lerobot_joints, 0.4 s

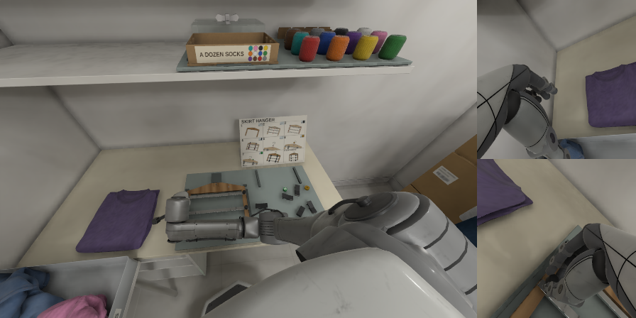R joints 25 7 -57 91 -11 -85 72, 560 22 823, 0 0 -100, 99 -14 0, 9, tips 16 37 134, 26 62 135, 7 64 135, -11 47 60. L joints 2 77 13 136 65 -82 42, 496 450 1171, 0 0 -100, -100 0 0, 104, tips 9 10 133, 25 -112 135, 6 -113 135, -11 -113 131. Torso joints 834. Base. Head -29 46. Camera 125 -36 1535, 61 -34 -72, -48 -88 0
{"right_j1.pos": 24.6, "right_j2.pos": 7.2, "right_j3.pos": -57.3, "right_j4.pos": 91.4, "right_j5.pos": -11.0, "right_j6.pos": -85.3, "right_j7.pos": 72.3, "right_grip.pos": 9, "right_thumb_x.pos": 16.3, "right_thumb_y.pos": 37.0, "right_thumb_z.pos": 133.9, "right_index_x.pos": 25.7, "right_index_y.pos": 61.5, "right_index_z.pos": 134.9, "right_middle_x.pos": 7.2, "right_middle_y.pos": 63.5, "right_middle_z.pos": 134.8, "right_ring_x.pos": -10.9, "right_ring_y.pos": 47.1, "right_ring_z.pos": 60.3, "left_j1.pos": 1.5, "left_j2.pos": 76.6, "left_j3.pos": 12.7, "left_j4.pos": 135.7, "left_j5.pos": 65.0, "left_j6.pos": -82.1, "left_j7.pos": 42.2, "left_grip.pos": 100, "left_thumb_x.pos": 8.8, "left_thumb_y.pos": 9.9, "left_thumb_z.pos": 133.1, "left_index_x.pos": 24.9, "left_index_y.pos": -112.5, "left_index_z.pos": 134.8, "left_middle_x.pos": 6.5, "left_middle_y.pos": -112.6, "left_middle_z.pos": 135.3, "left_ring_x.pos": -11.4, "left_ring_y.pos": -113.3, "left_ring_z.pos": 131.3, "t1.pos": 834.4, "forward.pos": 0.0, "left.pos": 0.0, "turn_left.pos": 0.0, "pan.pos": -28.6, "tilt.pos": 45.7}

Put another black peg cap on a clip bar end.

{"right_j1.pos": 24.1, "right_j2.pos": 7.1, "right_j3.pos": -57.7, "right_j4.pos": 90.3, "right_j5.pos": -11.5, "right_j6.pos": -84.1, "right_j7.pos": 72.9, "right_grip.pos": 0, "right_thumb_x.pos": 16.9, "right_thumb_y.pos": 49.5, "right_thumb_z.pos": 129.4, "right_index_x.pos": 24.6, "right_index_y.pos": 55.0, "right_index_z.pos": 133.1, "right_middle_x.pos": 6.8, "right_middle_y.pos": 56.7, "right_middle_z.pos": 132.0, "right_ring_x.pos": -10.9, "right_ring_y.pos": 47.2, "right_ring_z.pos": 60.3, "left_j1.pos": 1.5, "left_j2.pos": 76.6, "left_j3.pos": 12.7, "left_j4.pos": 135.7, "left_j5.pos": 65.0, "left_j6.pos": -82.1, "left_j7.pos": 42.2, "left_grip.pos": 100, "left_thumb_x.pos": 8.8, "left_thumb_y.pos": 9.9, "left_thumb_z.pos": 133.1, "left_index_x.pos": 24.9, "left_index_y.pos": -112.5, "left_index_z.pos": 134.8, "left_middle_x.pos": 6.5, "left_middle_y.pos": -112.6, "left_middle_z.pos": 135.3, "left_ring_x.pos": -11.4, "left_ring_y.pos": -113.3, "left_ring_z.pos": 131.3, "t1.pos": 834.4, "forward.pos": -0.1, "left.pos": 0.0, "turn_left.pos": 0.0, "pan.pos": -28.6, "tilt.pos": 45.7}
